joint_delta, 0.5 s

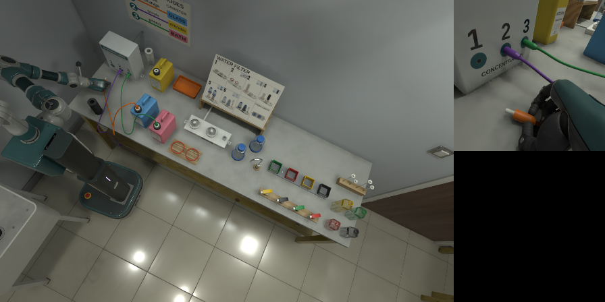R joints 93 15 139 112 117 -4 -147, 160 -566 801, 6 -47 -88, -97 -24 6, 2, tips 18 35 107, 18 61 108, 6 45 63, -10 42 56, -22 41 51. Torso joints 695. Base. Camera -756 173 2400, 0 -35 -94, -93 -33 12

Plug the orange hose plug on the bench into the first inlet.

R505511507489498487495498t502521485i504479486m500500500r500500500l500500500 B500500500
